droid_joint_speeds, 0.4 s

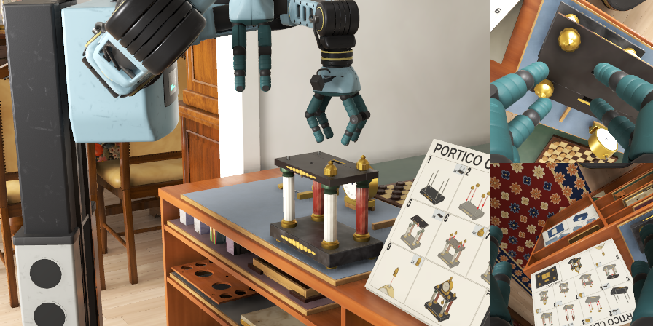R joints 129 72 -84 136 130 -110 -19, 268 -233 424, 0 0 -100, 0 100 0, 112, tips 19 -66 131, 19 66 131, -19 66 131, -19 -66 131. L joints 98 30 -93 106 -84 89 -137, 424 61 264, 0 0 -100, -84 54 0, 37, tips 18 26 131, 19 -27 131, -19 -27 131, -19 26 131. Torso joints 747. Base. Camera 276 -1463 603, -2 97 -25, 100 1 -2

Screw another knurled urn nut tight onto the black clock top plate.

[0.00, 0.00, 0.00, 0.00, 0.00, 0.00, 0.00, 0.00, 0.000, 0.000, 0.000, 0.000, 0.000, 0.000, 0.000, 0.000, 0.000, 0.000, 0.000, 0.000, 0.12, 0.58, 0.02, 0.15, 0.09, 0.13, 0.36, 0.67, 0.000, 0.000, 0.000, 0.000, 0.000, 0.000, 0.000, 0.000, 0.000, 0.000, 0.000, 0.000, -0.001, 0.000, 0.000, 0.000]
